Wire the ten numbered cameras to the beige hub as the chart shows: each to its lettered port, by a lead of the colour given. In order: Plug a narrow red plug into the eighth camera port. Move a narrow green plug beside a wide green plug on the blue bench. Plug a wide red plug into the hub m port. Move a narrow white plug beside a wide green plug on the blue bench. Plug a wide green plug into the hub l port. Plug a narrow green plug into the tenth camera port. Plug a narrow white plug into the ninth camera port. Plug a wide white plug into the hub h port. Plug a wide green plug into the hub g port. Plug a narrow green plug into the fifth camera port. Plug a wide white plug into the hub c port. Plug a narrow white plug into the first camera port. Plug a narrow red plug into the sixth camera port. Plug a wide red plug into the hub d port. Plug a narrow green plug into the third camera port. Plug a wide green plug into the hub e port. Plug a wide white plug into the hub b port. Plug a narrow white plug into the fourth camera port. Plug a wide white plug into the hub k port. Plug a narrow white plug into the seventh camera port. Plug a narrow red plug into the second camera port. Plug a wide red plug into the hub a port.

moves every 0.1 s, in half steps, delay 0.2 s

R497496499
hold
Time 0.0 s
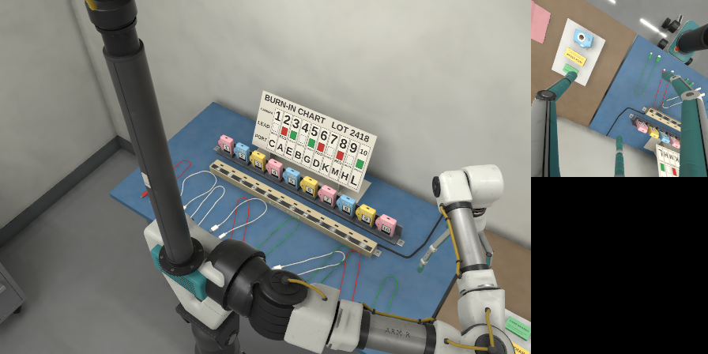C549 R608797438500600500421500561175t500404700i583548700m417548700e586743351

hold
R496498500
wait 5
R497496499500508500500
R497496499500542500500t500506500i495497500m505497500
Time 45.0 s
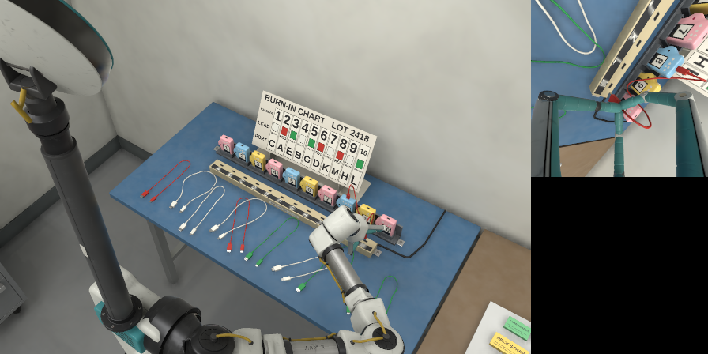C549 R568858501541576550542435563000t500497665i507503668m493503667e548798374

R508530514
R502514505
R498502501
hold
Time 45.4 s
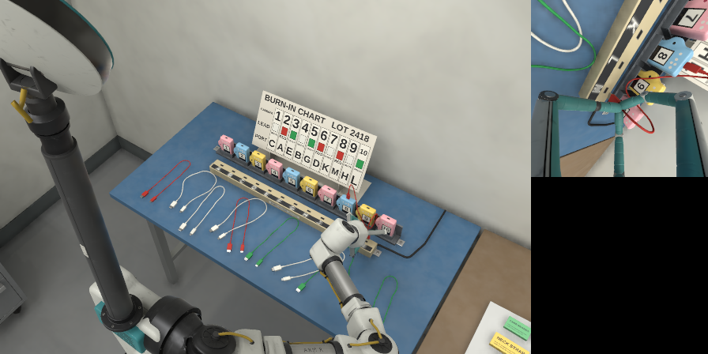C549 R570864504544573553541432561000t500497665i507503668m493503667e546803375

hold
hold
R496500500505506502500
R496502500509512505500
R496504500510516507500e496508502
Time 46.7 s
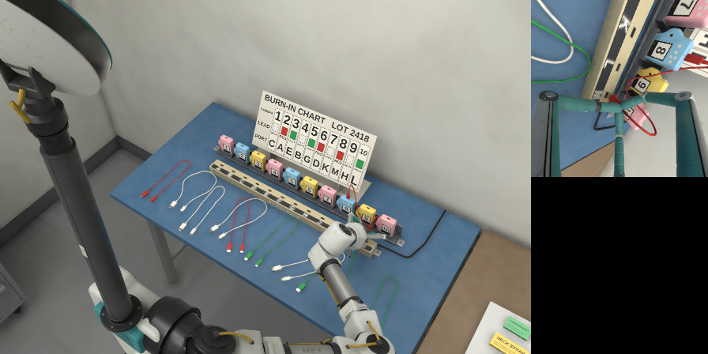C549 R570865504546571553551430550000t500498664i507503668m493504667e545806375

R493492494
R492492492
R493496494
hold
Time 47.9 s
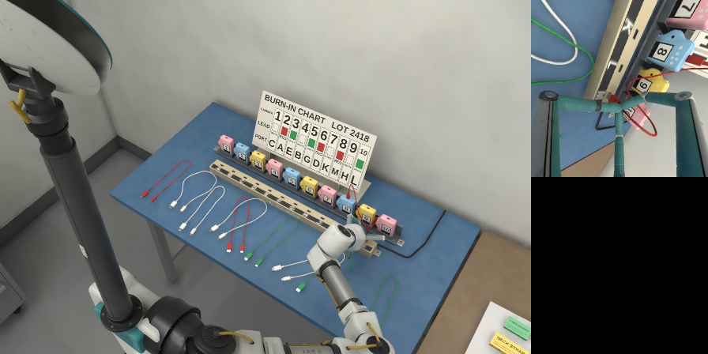C549 R569866503546571553550430550000t500498664i507503668m493504667e545806375

R498508496
R498512496
R498518496
R497520497
R497524497
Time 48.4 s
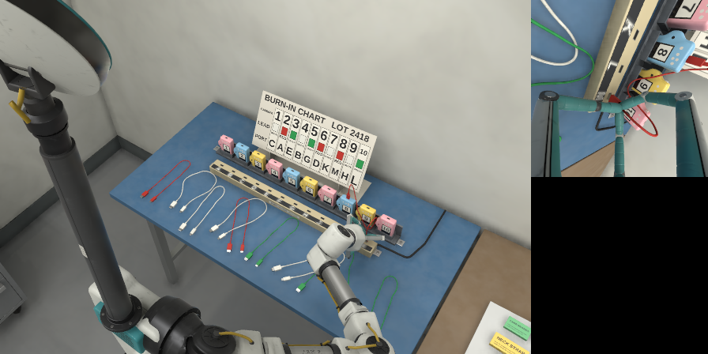C549 R569866503546571553550430550000t500498664i507504668m493504667e545807374

R498524496
R498522496
hold
hold
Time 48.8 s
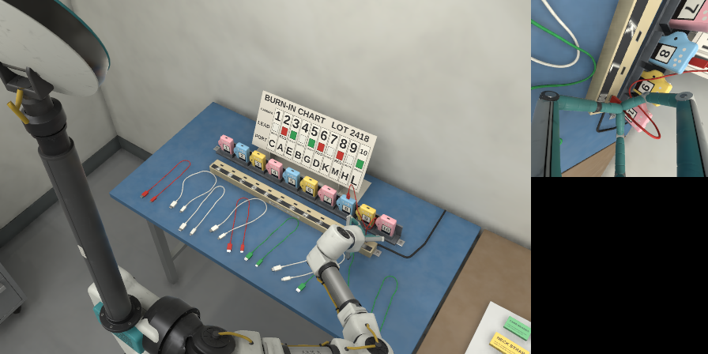C549 R569868503546571553550430550000t500499663i507505667m493506667e545807374

hold
hold
R499504498t500502499i490493494
R500496500t500499501i493495496m507495496
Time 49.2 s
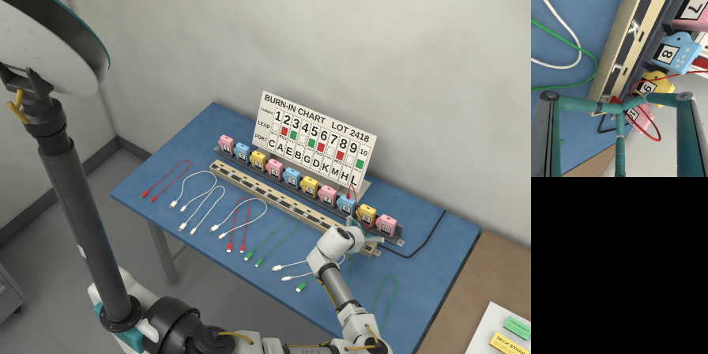C549 R569868503546571553550430550000t500499663i507505667m493506667e545808374

R499494498t500492503i500499499m500499499
Rt500488504i505503500m495502500
R497496497t500488503i506504500m494503500
R494492496i505504501m495503501
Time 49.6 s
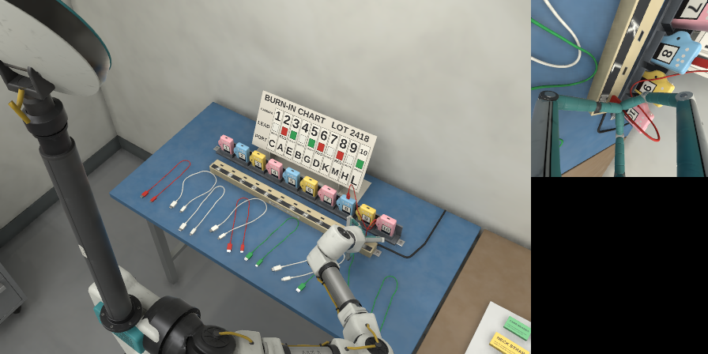C549 R569868503546572553551430551005t500492666i508504667m492505667e545807374

R490484491t500498500i502501500
R482474484
R472458471e512478473
R463444460499500503500
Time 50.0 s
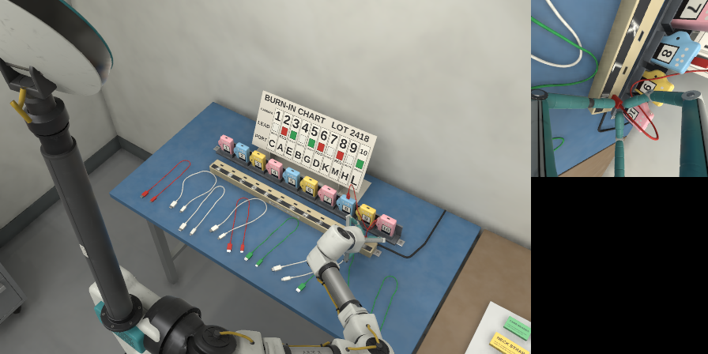C549 R568866501546571553550430551017t500485667i513507667m487507667e545807373

R456440454492506512500
R449446454485510522500
R440454459481514530500
R435464461477514532500
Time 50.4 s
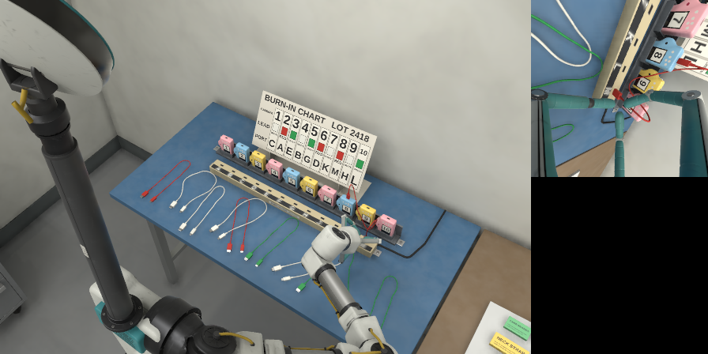C549 R561857494543576549556435551017t500485667i513507667m487508667e548801369

R427470464476514535500
R425476468476514535500e504474529
R422482471476514535500e502476534
R422488471475516533500
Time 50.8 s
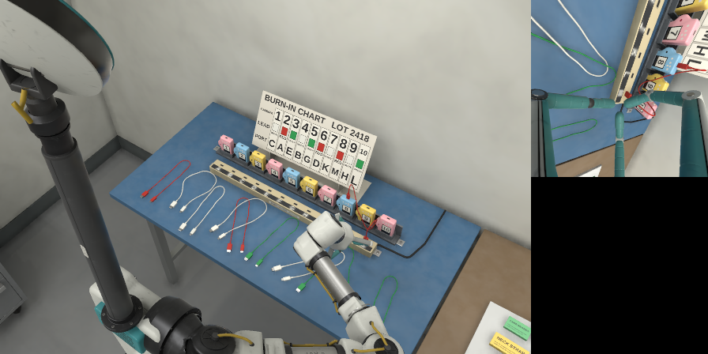C549 R548853486530589535572455553017t500485667i513507667m487508667e549796372

R421494474475516533500
R420500476475516533500
R423504479478514534500
R423510479478514534500
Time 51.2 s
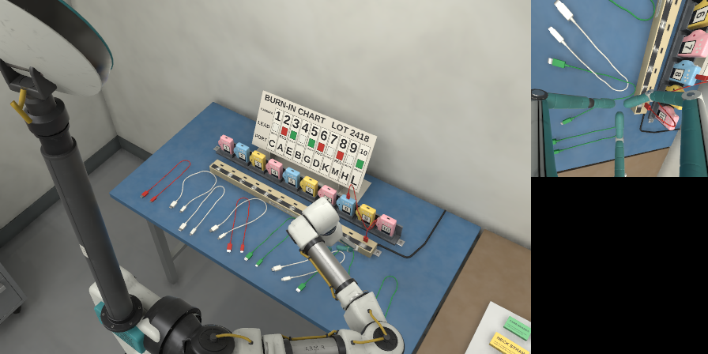C549 R535852481515597521583476551017t500485667i513507667m487508667e548794379

R426518480478514534500
R425526483477514532500
R430536485477516532500
R435544487478516534500
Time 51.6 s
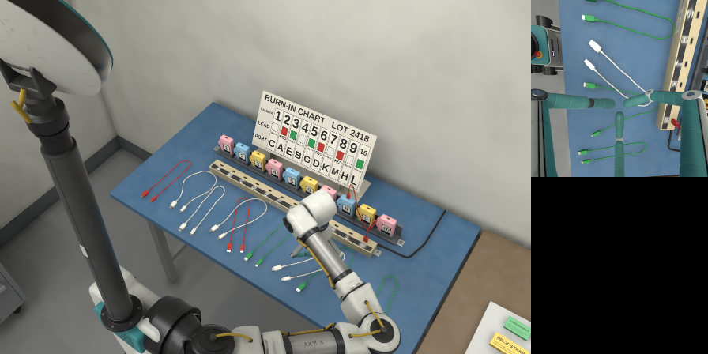C549 R519856476494600505590503544017t500485667i513507667m487508667e547796384

R447554488478516534500
R457560492479514531500e487528515
R471562493484510524500
R481558497489506516500
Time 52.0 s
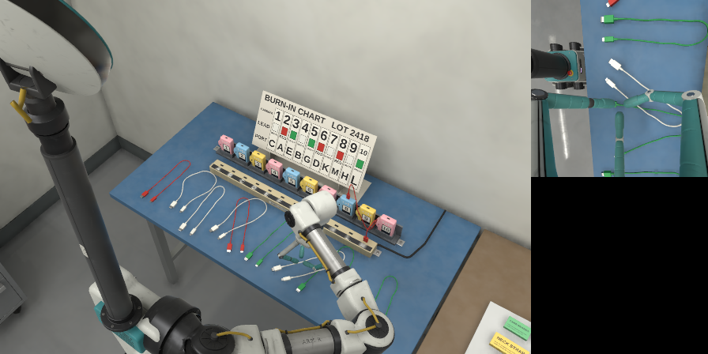C549 R507865473474596493590527533017t500485667i513507667m487508667e545802388

R489540496495504509500
hold
hold
R497498499
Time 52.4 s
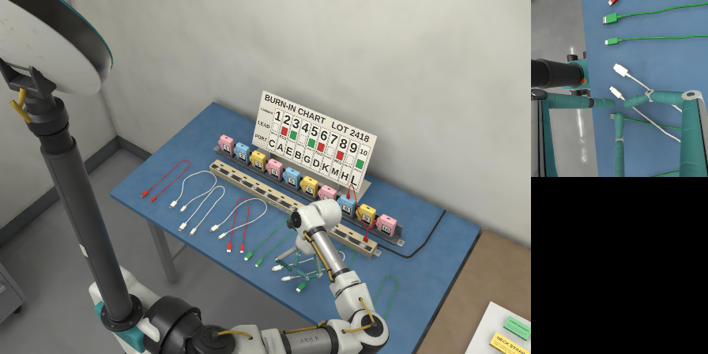C549 R505873472466593489589536529017t500485667i513507667m487508667e543805389

hold
hold
R496504495504504483500
R495510489506506469500
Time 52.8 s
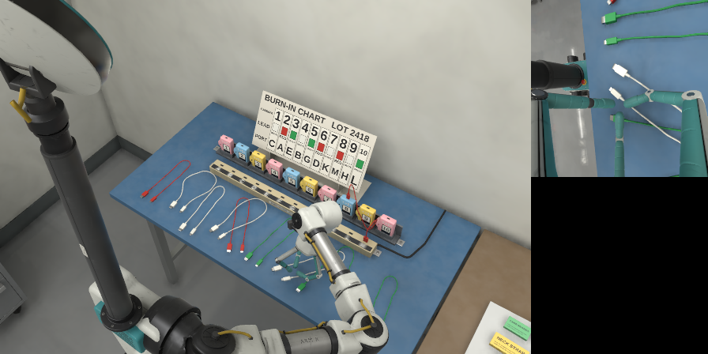C549 R505873472467594490589535528017t500485667i513507667m487508667e543805389

R494514485510508458500
R494516485509510457500
R493516488511510456500
R493518490511510456500
